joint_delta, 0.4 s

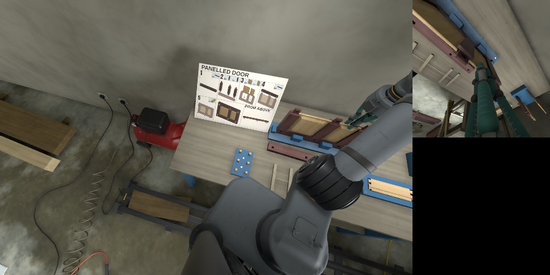R joints -4 19 48 80 -16 61 -140, 643 -102 1039, 0 1 -100, 95 31 0, 12. Torso joints 909. Base. Camera -12 203 1719, 33 23 -91, 57 -82 0

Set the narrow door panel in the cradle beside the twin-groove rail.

R500501498503500499500515 B500500500
